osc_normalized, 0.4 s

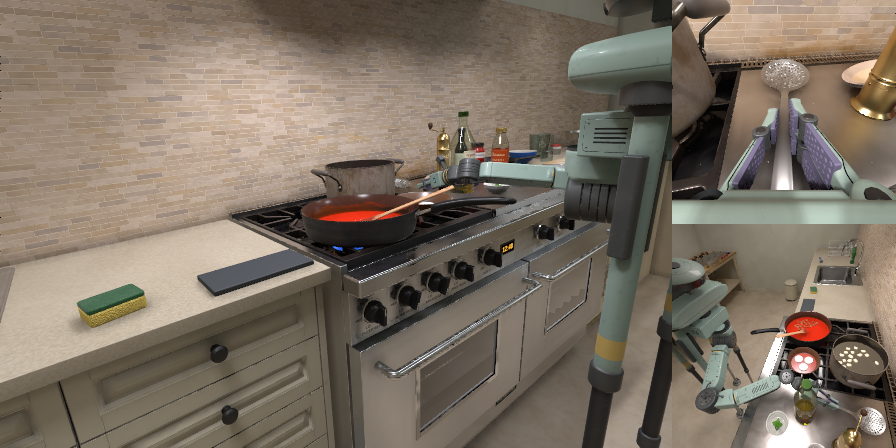R 906 -124 953, 95 -5 -32, -6 -100 0, 13. Base. Camera -186 856 1224, 85 -45 -27, -49 -87 -6

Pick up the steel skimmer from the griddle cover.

[0.000, -0.002, 0.088, 0.000, 0.000, 0.000, 1.00, 0.000, 0.000, 0.000]
